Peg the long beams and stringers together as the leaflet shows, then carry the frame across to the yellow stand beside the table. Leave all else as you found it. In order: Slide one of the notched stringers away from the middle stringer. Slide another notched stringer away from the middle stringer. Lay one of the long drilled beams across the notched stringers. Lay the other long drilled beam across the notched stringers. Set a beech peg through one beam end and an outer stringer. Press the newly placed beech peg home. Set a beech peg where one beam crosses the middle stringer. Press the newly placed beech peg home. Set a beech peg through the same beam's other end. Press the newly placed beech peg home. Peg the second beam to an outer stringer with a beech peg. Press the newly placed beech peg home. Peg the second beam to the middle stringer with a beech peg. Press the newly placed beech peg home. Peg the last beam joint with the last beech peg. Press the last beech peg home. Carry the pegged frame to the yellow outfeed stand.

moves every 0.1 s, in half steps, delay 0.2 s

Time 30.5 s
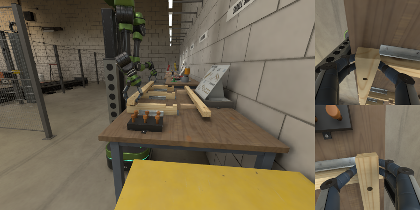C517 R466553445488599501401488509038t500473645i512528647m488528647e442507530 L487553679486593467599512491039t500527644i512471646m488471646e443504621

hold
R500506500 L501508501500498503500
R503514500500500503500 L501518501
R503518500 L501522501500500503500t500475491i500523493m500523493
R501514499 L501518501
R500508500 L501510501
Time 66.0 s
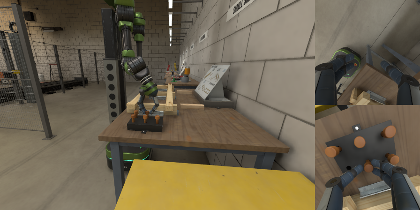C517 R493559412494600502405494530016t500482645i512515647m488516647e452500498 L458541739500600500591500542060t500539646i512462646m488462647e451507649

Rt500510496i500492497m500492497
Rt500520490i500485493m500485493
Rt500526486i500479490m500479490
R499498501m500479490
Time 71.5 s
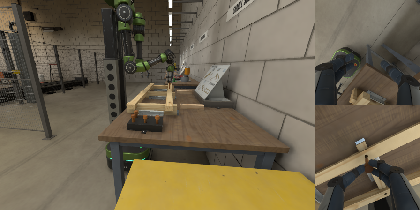C517 R534538557495600492458491410009t500486644i512511646m488514646e447507532 L458542739500600500591500542060t500539646i512462646m488462647e451507649

R499518499
hold
hold
hold
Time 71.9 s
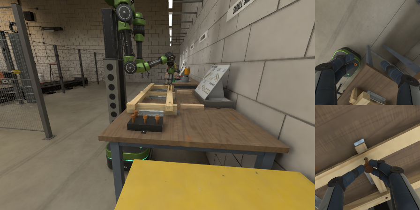C517 R534542557495600492458490410009t500486644i512511646m488514646e447507532 L458542739500600500591500542060t500539646i512462646m488462647e451507649

hold
R499506499
R499514499
R499530499
R499542499
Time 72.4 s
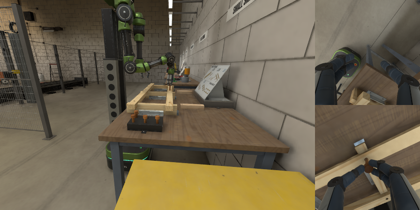C517 R534544557495600492458490410009t500486644i512511646m488514646e447507532 L458542739500600500591500542060t500539646i512462646m488462647e451507649

R497550497
R497554497
R497548497
R497542497t500521490m500476488
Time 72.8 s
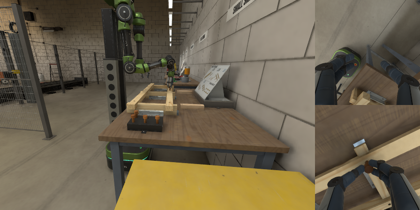C517 R534550557495600492458491410009t500486644i512511646m488514646e446507532 L458542739500600500591500542060t500539646i512462646m488462647e451507649

hold
hold
hold
R497506497t500516494i500486494m500481492
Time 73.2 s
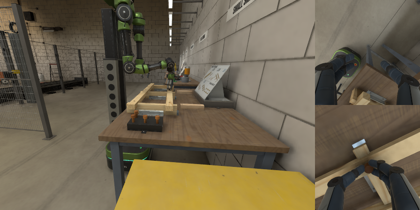C517 R534554557495600492458491410009t500486644i512511646m488514646e445507532 L458542739500600500591500542060t500539646i512462646m488462647e451507649

R497500497t500506498i500495498m500493498
Rt500499500i500501500m500501500
R497498497t500498500i500502500m500502500
R497494497t500497500i500503500m500503500
R497488497t500496500i500504500m500503500
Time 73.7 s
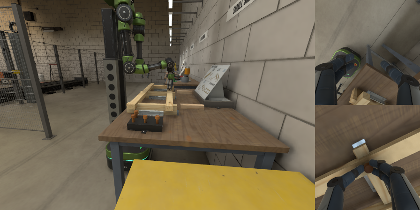C517 R534554557495600492458490410013t500484644i512513646m488517646e445507532 L458542739500600500591500542060t500539646i512462646m488462647e451507649

R497476497501500499500t500493500i500510500m500506500
R497466497503500497500t500493501m500505500
R493460490504500496500t500496501i500506500m500503500
R488464483
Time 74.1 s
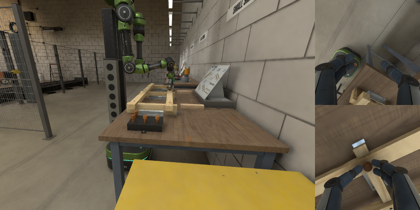C517 R534551557495600492458491410027t500477645i512521646m488522646e445507532 L458542739500600500591500542060t500539646i512462646m488462647e451507649

R484480473
R484500471
R487520476
R491530486
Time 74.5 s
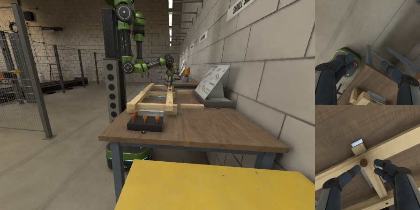C517 R532547553497600494458493410030t500476645i512523646m488523646e442507532 L458542739500600500591500542060t500539646i512462646m488462647e451507649

R496530493
R499522499
R497518497
Rt500498501
